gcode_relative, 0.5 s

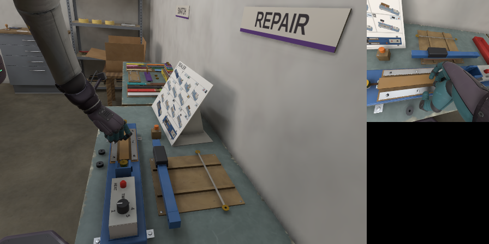R 456 63 101, 1 36 -93, 86 -49 -17, 21, tips 17 22 106, 17 72 107, 6 44 74, -10 40 66, -22 40 59. Base. Camera 497 -621 511, 25 86 -45, 97 -24 8

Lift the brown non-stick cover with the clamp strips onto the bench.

G91 G1 X22.0 Y7.9 Z-31.1 A5.2 B-12.5 C19.3 S21.7
